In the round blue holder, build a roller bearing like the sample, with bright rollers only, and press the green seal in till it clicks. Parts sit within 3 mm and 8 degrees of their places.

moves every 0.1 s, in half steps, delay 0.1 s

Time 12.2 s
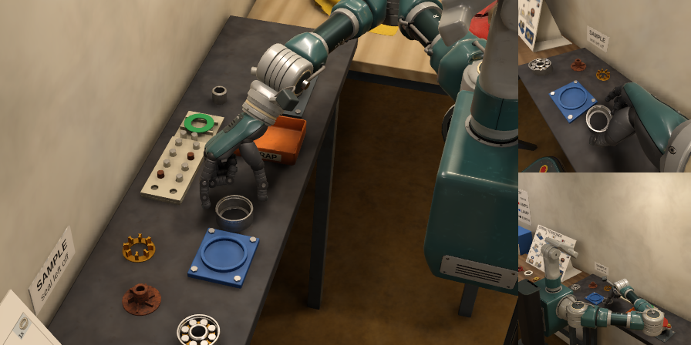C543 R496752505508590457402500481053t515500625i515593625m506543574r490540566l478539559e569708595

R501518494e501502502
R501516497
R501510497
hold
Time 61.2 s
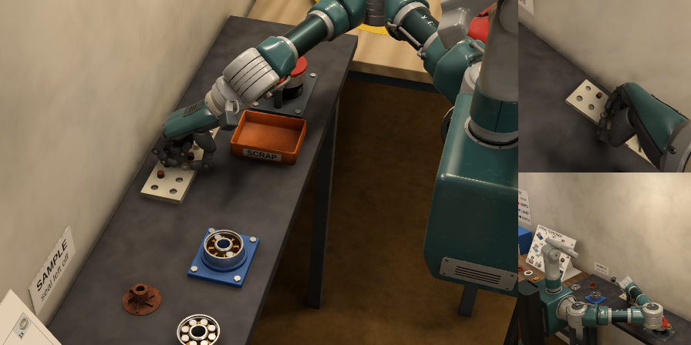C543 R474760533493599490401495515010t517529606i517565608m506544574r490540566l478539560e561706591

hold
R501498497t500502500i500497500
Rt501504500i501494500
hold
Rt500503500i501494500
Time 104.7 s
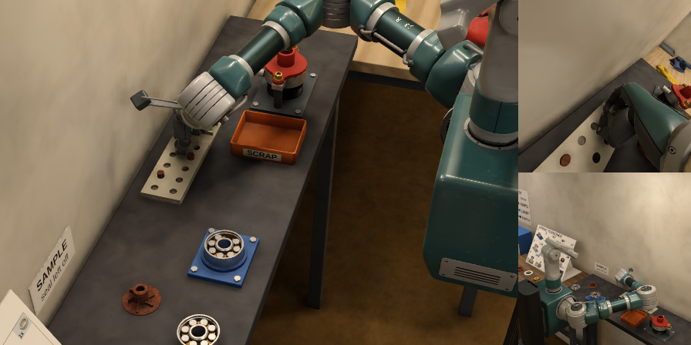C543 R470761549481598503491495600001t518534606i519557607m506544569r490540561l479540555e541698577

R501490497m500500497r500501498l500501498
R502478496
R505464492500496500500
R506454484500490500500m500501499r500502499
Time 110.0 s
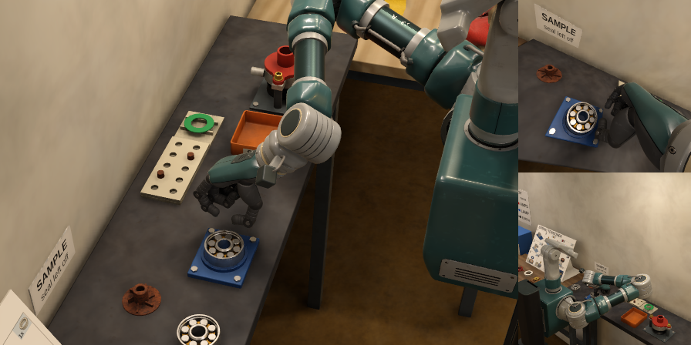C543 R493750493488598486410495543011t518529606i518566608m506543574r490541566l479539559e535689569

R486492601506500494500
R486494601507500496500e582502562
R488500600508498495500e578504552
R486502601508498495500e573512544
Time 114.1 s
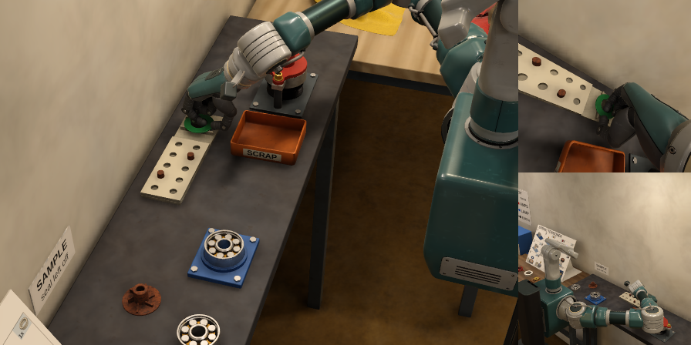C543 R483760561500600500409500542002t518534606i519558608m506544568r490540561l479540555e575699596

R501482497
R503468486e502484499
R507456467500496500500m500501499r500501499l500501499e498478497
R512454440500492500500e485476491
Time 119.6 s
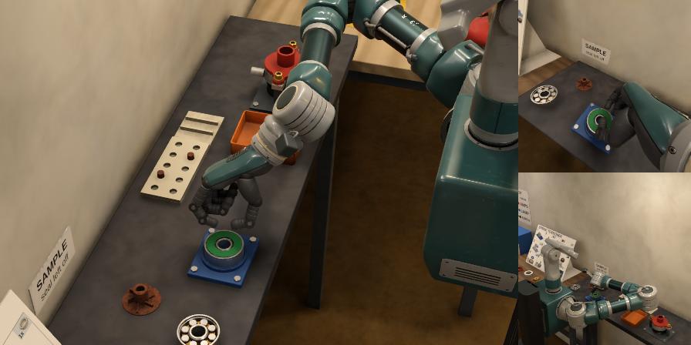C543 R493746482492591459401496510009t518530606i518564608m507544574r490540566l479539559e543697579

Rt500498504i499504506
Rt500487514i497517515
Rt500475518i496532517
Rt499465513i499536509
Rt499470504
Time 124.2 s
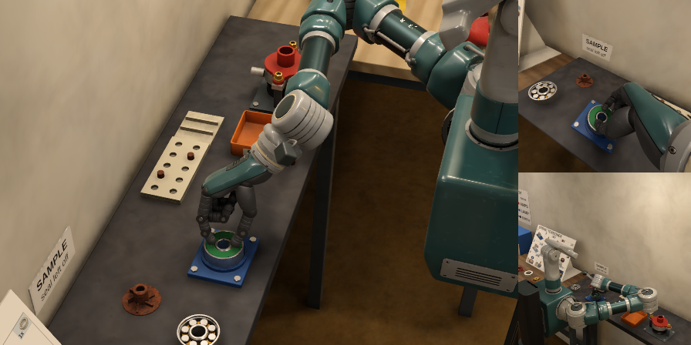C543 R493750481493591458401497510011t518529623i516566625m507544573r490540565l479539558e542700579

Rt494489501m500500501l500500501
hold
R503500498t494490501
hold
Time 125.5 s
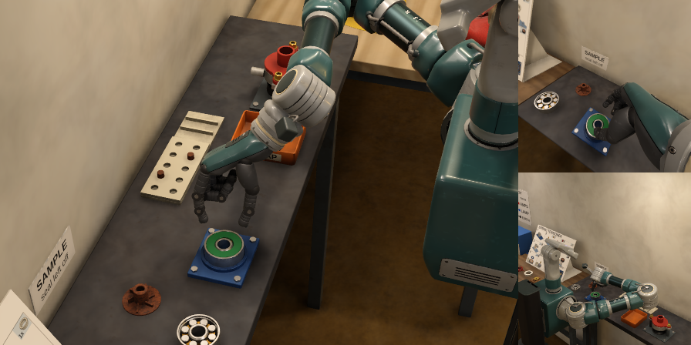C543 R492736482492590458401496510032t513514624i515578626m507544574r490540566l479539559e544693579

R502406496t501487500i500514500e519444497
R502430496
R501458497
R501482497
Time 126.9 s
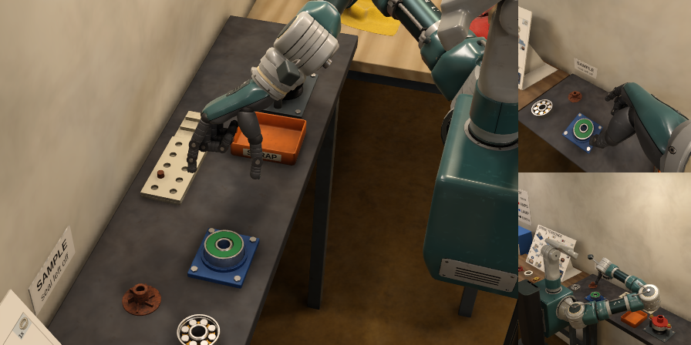C543 R493724494492590458401496510055t515499624i515594626m507544574r490540566l479539559e555687585

R503558576
R504560573e571542533
R502558567e567534526
R502552558500500500500
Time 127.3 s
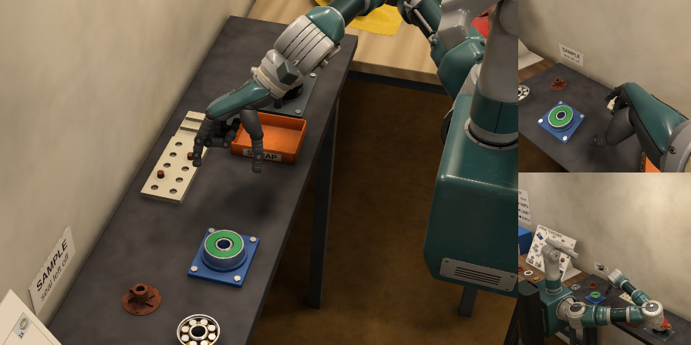C543 R493736510492591458401496510055t515499624i515594626m507544574r490540566l479539559e569697594

R502540541
R503526527
R502512511
hold
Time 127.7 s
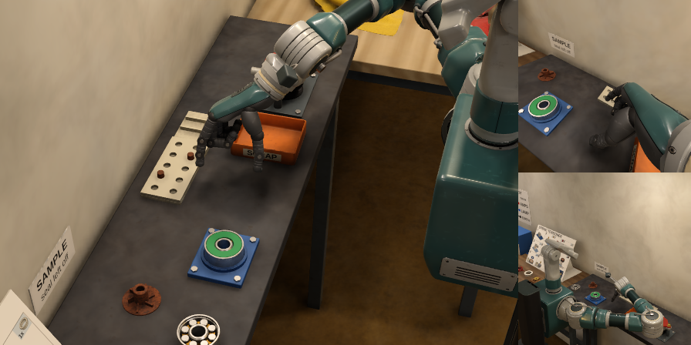C543 R494744519492590458401496510055t515499624i515594626m507544574r490540566l479539559e579702597

hold
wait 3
R500498496
hold
hold
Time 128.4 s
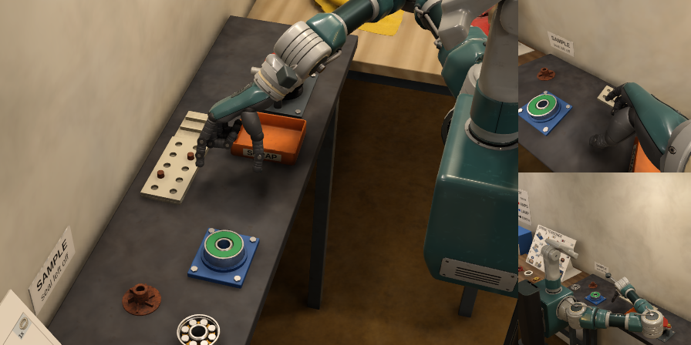C543 R493744519492590458401496510055t515499624i515594626m507544574r490540566l479539559e579703597

hold
hold
hold
hold
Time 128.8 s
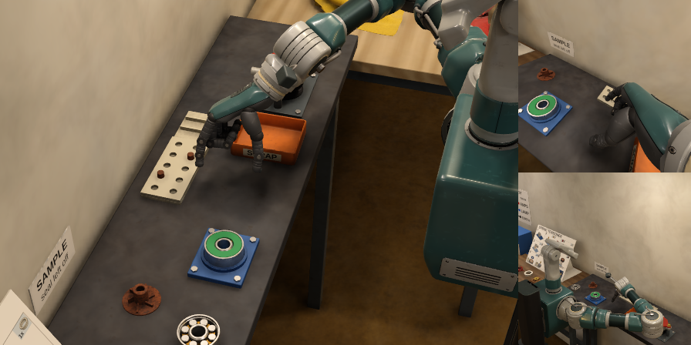C543 R493744519492591458401496510055t515499624i515594626m507544574r490540566l479539559e579703597

hold
hold
hold
hold
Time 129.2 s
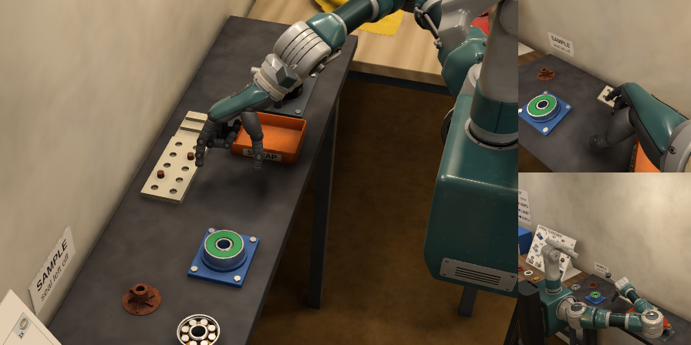C543 R493744519492591458401496510055t515499624i515594626m507544574r490540566l479539559e579703597

done
